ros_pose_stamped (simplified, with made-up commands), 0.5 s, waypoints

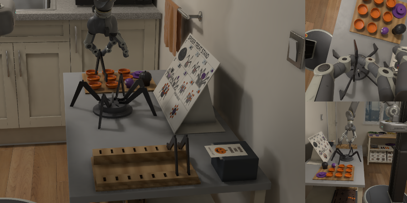R 476 76 226, -2 39 -92, 99 16 5, 0, tips 0 -12 175, 30 94 176, 0 10 177, -30 94 176. Base. Camera 263 -1825 781, 20 91 -37, 98 -21 3
pose: {position: {x: 0.4757, y: 0.0765, z: 0.2261}, orientation: {x: -0.630, y: -0.750, z: -0.148, w: 0.134}}
gripper: {position: 0.0000}
thumb: {thumb_x: 0.0000, thumb_y: -0.0119, thumb_z: 0.1747}
index: {index_x: 0.0303, index_y: 0.0944, index_z: 0.1765}
middle: {middle_x: 0.0000, middle_y: 0.0102, middle_z: 0.1773}
ring: {ring_x: -0.0303, ring_y: 0.0942, ring_z: 0.1758}
base: {forward: 0.0000, left: 0.0000, turn_left: 0.000}

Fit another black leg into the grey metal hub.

pose: {position: {x: 0.4803, y: 0.1101, z: 0.1516}, orientation: {x: -0.559, y: -0.805, z: -0.139, w: 0.145}}
thumb: {thumb_x: 0.0000, thumb_y: 0.0132, thumb_z: 0.1604}
index: {index_x: 0.0303, index_y: 0.0950, index_z: 0.1761}
middle: {middle_x: 0.0000, middle_y: -0.0295, middle_z: 0.1517}
ring: {ring_x: -0.0303, ring_y: 0.0943, ring_z: 0.1758}
base: {forward: 0.0002, left: 0.0000, turn_left: 0.000}
